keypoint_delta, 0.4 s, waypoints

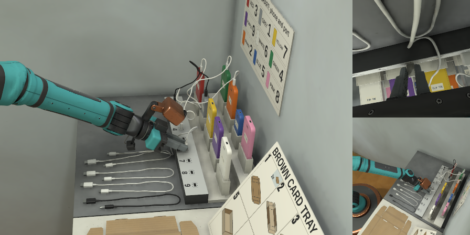R 50 922 1219, 86 49 12, -13 0 99, 15. Base. Camera 976, 2 56 83, 100 -3 0

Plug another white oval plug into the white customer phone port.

R499499500501502486498502511 B500500500
